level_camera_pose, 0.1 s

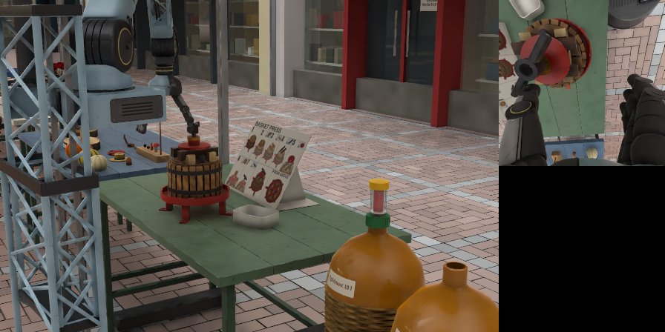R -293 389 2311, 0 100 -2, -93 0 -37, 152, tips 0 -90 177, 30 90 178, 0 90 178, -30 90 178. Camera 707, 0 23 97, 100 1 0
R427597828500600498407500463152t500500500i500500500m500500500r500500500

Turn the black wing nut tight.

R437597824500600499407500462152t500498499i500501500r500501500
